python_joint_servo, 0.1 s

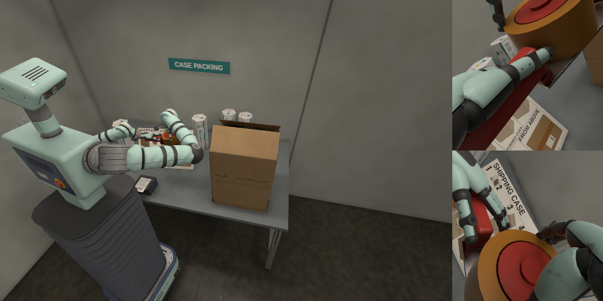R joints 54 46 -51 105 80 -76 42, 485 -92 414, 0 0 -100, 74 68 0, 81, tips 12 -12 101, 16 101 96, 2 102 98. L joints 27 24 -40 107 43 -69 62, 449 6 334, 4 -39 -92, -94 31 -17, 41, tips 72 -65 69, 21 -113 88, 3 -123 91. Torso joints 448. Base. Camera -322 -816 1157, 70 31 -64, 40 -91 0
right.servo_j([0.941, 0.802, -0.885, 1.824, 1.397, -1.329, 0.730])
right.gripper.move(0.081)
right.move_thumb(0.012, -0.012, 0.101)
right.move_index(0.016, 0.101, 0.096)
right.move_middle(0.002, 0.102, 0.098)
left.servo_j([0.473, 0.419, -0.702, 1.866, 0.755, -1.203, 1.088])
left.gripper.move(0.041)
left.move_thumb(0.072, -0.065, 0.069)
left.move_index(0.021, -0.113, 0.088)
left.move_middle(0.003, -0.123, 0.091)
torso.move(0.448)
base.move(0.000, 0.000, 0.000)

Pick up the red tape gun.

right.servo_j([0.934, 0.805, -0.884, 1.833, 1.395, -1.324, 0.727])
right.move_thumb(0.015, 0.009, 0.105)
right.move_index(0.014, 0.084, 0.101)
right.move_middle(0.006, 0.089, 0.101)
left.servo_j([0.471, 0.415, -0.689, 1.864, 0.760, -1.208, 1.111])
left.gripper.move(0.000)
left.move_thumb(0.040, -0.063, 0.084)
left.move_index(0.018, -0.034, 0.061)
left.move_middle(0.004, -0.034, 0.071)
